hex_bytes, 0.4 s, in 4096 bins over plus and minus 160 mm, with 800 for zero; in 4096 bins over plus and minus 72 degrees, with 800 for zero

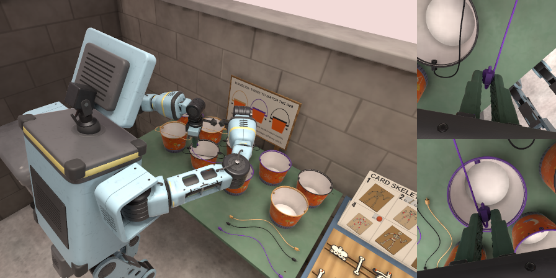R 177 825 915, 2 100 -1, 20 0 98, 13. L -23 828 952, 0 100 0, -20 0 -98, 12. Base. Camera 1081, 3 64 77, 100 -5 0

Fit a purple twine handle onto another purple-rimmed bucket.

800800800800800800FF08037FD7FA7FD7FB800FF69FD6007FC
